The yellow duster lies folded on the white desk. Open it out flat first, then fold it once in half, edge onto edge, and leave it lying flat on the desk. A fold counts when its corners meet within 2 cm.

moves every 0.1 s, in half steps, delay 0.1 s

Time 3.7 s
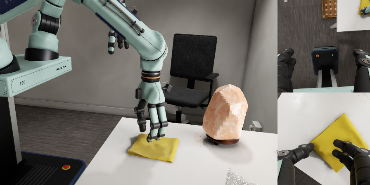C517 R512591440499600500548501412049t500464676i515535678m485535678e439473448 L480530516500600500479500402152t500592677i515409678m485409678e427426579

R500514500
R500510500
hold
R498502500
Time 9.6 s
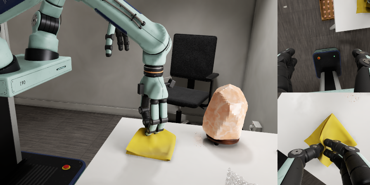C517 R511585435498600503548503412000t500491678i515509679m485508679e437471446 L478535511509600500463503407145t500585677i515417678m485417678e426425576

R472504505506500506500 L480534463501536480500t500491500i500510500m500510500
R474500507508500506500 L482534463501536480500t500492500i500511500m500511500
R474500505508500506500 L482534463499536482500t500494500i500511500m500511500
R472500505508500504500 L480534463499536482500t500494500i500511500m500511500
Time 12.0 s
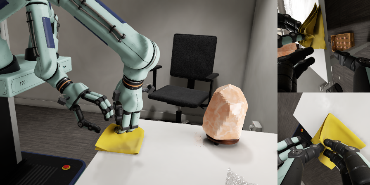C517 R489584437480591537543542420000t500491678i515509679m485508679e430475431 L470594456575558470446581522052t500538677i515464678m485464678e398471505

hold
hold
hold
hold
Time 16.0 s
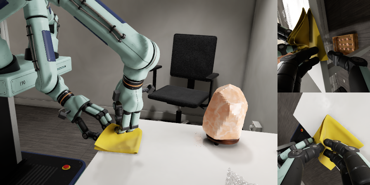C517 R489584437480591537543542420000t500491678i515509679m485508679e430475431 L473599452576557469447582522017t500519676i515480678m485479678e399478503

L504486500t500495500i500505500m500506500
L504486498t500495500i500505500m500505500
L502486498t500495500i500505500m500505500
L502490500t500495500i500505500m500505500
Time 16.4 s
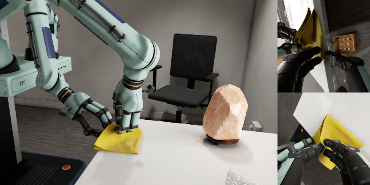C517 R489584437480591537543542420000t500491678i515509679m485508679e430475431 L474596452576557469447582522006t500513676i515485678m485485678e400475504

L502494500t500495500i500505500m500505500
L502498500t500495500i500505500m500505500
Lt500495500i500506500m500506500
Lt500495500i500506500m500506500
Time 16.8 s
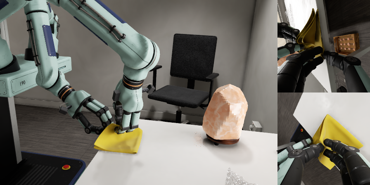C517 R489584437480591537543542420000t500491678i515509679m485508679e430475431 L474595451576557469447582522000t500508677i515490679m485490679e400475504

Li500506500m500506500
Lt500497499i500503499m500503499
Lt500492497i500507497m500507497
Lt500488495i500510496m500510496
Lt500486494i500512495m500511495
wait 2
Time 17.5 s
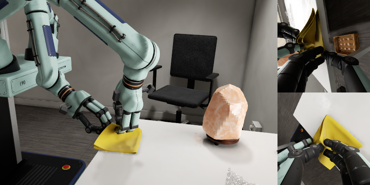C517 R489584437480591537543542420000t500491678i515509679m485508679e430475431 L474595451576557469447582522000t500507678i515492679m485492679e400475504

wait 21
R513478483492500494500 L500474498500504500500
R524456467482500491500 L498450496500508500500
R528442461477498489500e487458511 L498438496500510500500e499446524
R528446461477500489500e485460511 L498440494500512500500e497448526
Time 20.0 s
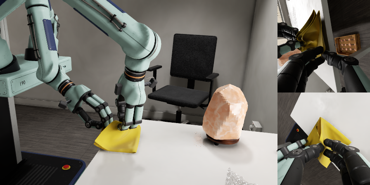C517 R493576431485595528545531417000t500491678i515509679m485508679e428469432 L473586451575557466448582524000t500507678i515492679m485492679e400467508

R528448459477500487500 L498440492500512500500e501450528
R528448461479500487500 L498440494500512500500e516448535
R526444461479498489500 L502436492500510500500e526446543
R526446461479498487500 L505434488500510500500e518450541
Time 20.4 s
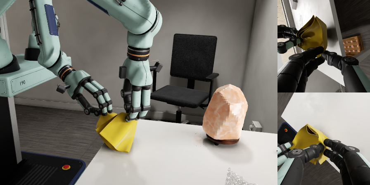C517 R500565422494599512548514413000t500491678i515509679m485508679e425461435 L473573449571557459451582529000t500507678i515492679m485492679e403456515

R524446463483496487500 L507430484500512500500e504452538
R520442461485494485500 L507426482502512500500
R520442463485492483500 L507426482502510500500
R518442463485492483500 L509426482500510500500
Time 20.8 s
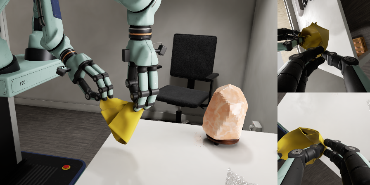C517 R505551412507600499552496415000t500491678i515509679m485508679e421454437 L475556444567557454454582534000t500507678i515492679m485492679e403446523

R518442463487492485500 L507426480500512500500e492462532
R518442463487492485500 L509426480502512498500
R520442461487492483500 L507426480502510498500
R518446465487492485500 L507430484500510500500
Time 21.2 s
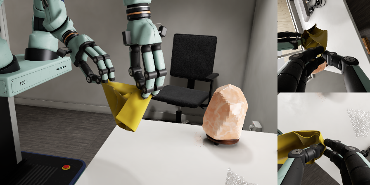C517 R509540405517598492556483419000t500491678i515509679m485508679e416449437 L476542440564557449457582538000t500507678i515492679m485492679e401438530

R511468479492496490500 L506456490
R504488492
R500500498
L498500500
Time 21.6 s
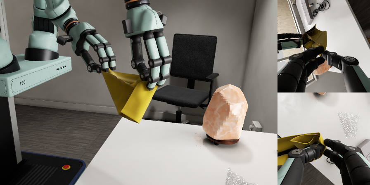C517 R511536401522597489556478420000t500491678i515509679m485508679e414447437 L477536439563557447458582539000t500507678i515492679m485492679e400436532

hold
R500500502
hold
R500500502
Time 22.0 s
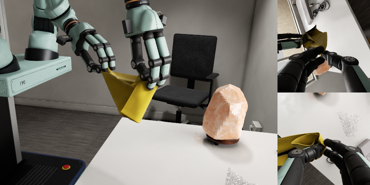C517 R511536402522597489556478420000t500491678i515509679m485508679e414447437 L477536439563557447458582539000t500507678i515492679m485492679e400436532

hold
hold
hold
hold
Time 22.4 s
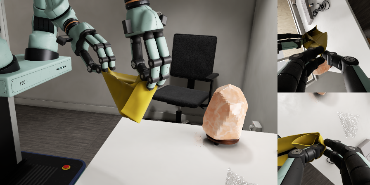C517 R511536402522597489556478420000t500491678i515509679m485508679e414447437 L477536439563557447458582539000t500507678i515492679m485492679e400436532

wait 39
Rt500510495i500492496m500492496 L512486497504502502500e484500495
R500498500t500497497i500504498m500504498 L524474493506504506500e469500489
Rt500480499i500519499m500519499 L524472491504504508500e457506480
R500498500t500475499i500525499m500520499 L520480493504502506500e446516469
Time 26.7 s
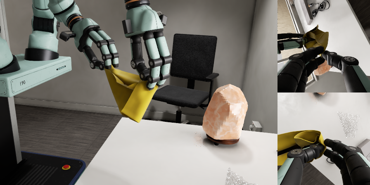C517 R511536402522597489556478420003t500487676i515513677m485512678e414447437 L480532438560561448456579542000t500507678i515492679m485492679e395436530

R500498502t500476500i500522500m500523500 L516482495504502504500e432526457
Rt500487500i500512500m500514500 L518474491502504504500e427538449
R500498500t500495500 L521466489504504506500e444542455
R495488486m500502500 L528464491506504508500e474536465
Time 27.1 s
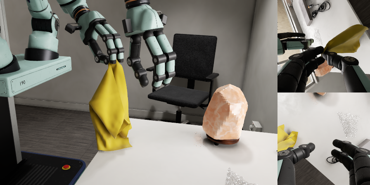C517 R511535402522597489556478420048t500464676i515534678m485534678e414447437 L484527436556565448454576546000t500507678i515492679m485492679e382444520

R490472460500498500500 L530466493506504508500
R477468443500494498500 L528466491506504508500
R463478440500490496500 L527468489506504508500
R447490441498484494500 L530466491506504508500
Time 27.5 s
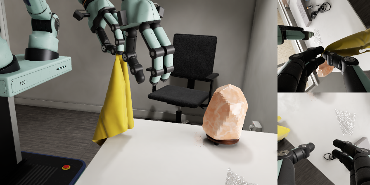C517 R505530390524596489560476424048t500464676i515534678m485534678e410446433 L491519434549571450451570552000t500507678i515492679m485493679e384448517

R433502443496478492500 L530466493504504508500
R425510446494474490500 L522474495502504506500
R421514444494472490500 L510486498
R420518452493470488500 L502496498
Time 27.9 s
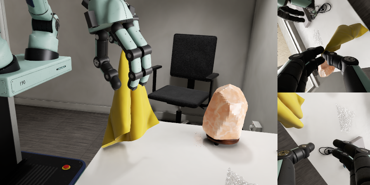C517 R489532378533594490572468439048t500464676i515534678m485534678e394440426 L495515433546574451449567554000t500507678i515492679m485493679e390449517

R420524462493472486500 L500498498500500500500
R421530478493474484500 L500500500
R424536494491474482500 L500500502
R428536504491476480500e434482497
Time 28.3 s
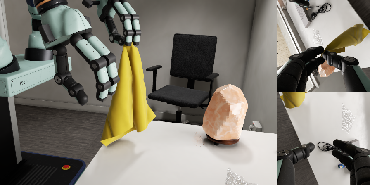C517 R473539374546588492578455456048t500464676i515534678m485534678e377436422 L495515433546574451449567554000t500507678i515492679m485493679e391449517

R438534507493480482500e448486501
R446532507493482486500e456496494
R450530506493482486500e455502488
R452528504495484486500e457504486
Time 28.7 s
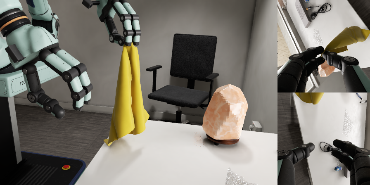C517 R461546375557582494577445469048t500464676i515534678m485534678e366434421 L495515433546574451449567554000t500507678i515492679m485493679e391449517

R454526504495484488500e457508482
R456526506493484488500e455512480
R458524506495486488500e457514482
R474514503498492492500e473510487
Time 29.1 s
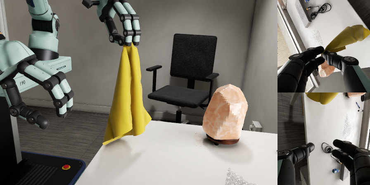C517 R453551376563578497575438479048t500464676i515534678m485534678e357436418 L495515433546574451449567554000t500507678i515492679m485493679e391449517

Re492504494
hold
R502500500
hold
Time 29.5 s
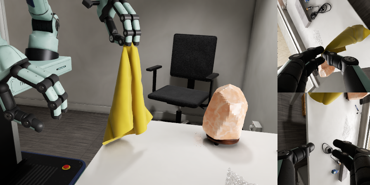C517 R452551376564577498575437480048t500464676i515534678m485534678e356437417 L495515433546574451449567554000t500507678i515492679m485493679e390449517

hold
hold
R500498498
hold
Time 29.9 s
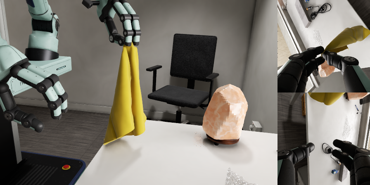C517 R452551376564577498575437480048t500464676i515534678m485534678e356437417 L495515433546574451449567554000t500507678i515492679m485493679e390449517

hold
R500500502
hold
hold
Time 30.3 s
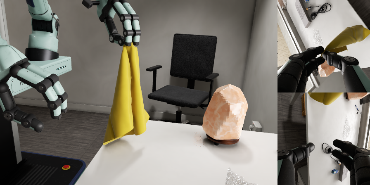C517 R452551376564577498575437480048t500464676i515534678m485534678e356437417 L495515433546574451449567554000t500507678i515492679m485493679e390449517

hold
hold
hold
hold
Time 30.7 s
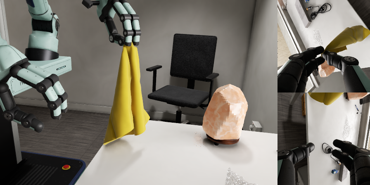C517 R452551376564577498575437480048t500464676i515534678m485534678e356437417 L495515433546574451449567554000t500507678i515492679m485493679e390449517

hold
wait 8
R508504506510496500500 L500494504510518492500
R515508511520494499500 L500488506519536481500
R517512513524494501500 L502486506523544479500
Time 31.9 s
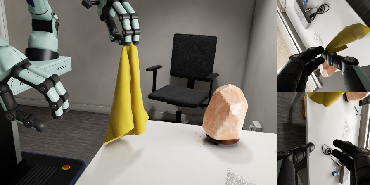C517 R454552377564576505575438477048t500464676i515534678m485534678e357439415 L495513433545574450462566565000t500507678i515492679m485493679e392448518

R519512513526494501500 L500486506523544479500
R519512513526494499500 L500484508523544477500
R517512513526494499500 L498486506523544479500
R517512513526494499500 L500486506521544479500
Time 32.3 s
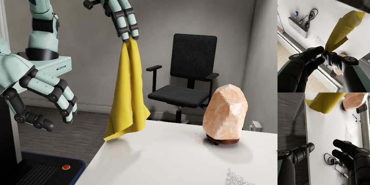C517 R457554381564574522576444469048t500464676i515534678m485534678e361445409 L494511435540576449497556582000t500507678i515492679m485493679e395445522

R521512513526494501500 L502488508521544479500
R519512513524494501500 L500492508521546479500
R519512513524494499500 L500494508519546479500
R519512515526494499500 L498496508517546479500
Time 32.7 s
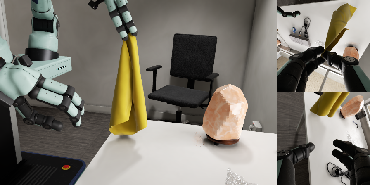C517 R462557385562567540578451462048t500464676i515534678m485534678e366454403 L494509436534578448539539584000t500507678i515492679m485493679e400442525

R519512515526492501500 L500498508517546477500
R517514515524492503500 L500498508519546477500e525490521
R517514515522494505500 L500500508519546479500e527494519
R517512517522494505500 L500498510517546479500
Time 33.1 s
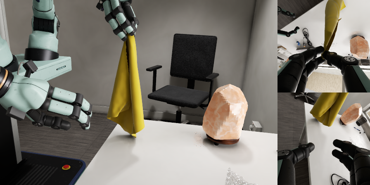C517 R465560388558561553581459458048t500464676i515534678m485534678e371464398 L494508438530580448567521571000t500507678i515492679m485493679e405440529

R517512517524492505500 L500500508517546479500
R515514517524492507500 L500500506515546479500
R517514517522492509500 L500504506515548481500
R517512519520490509500 L500504510513548481500
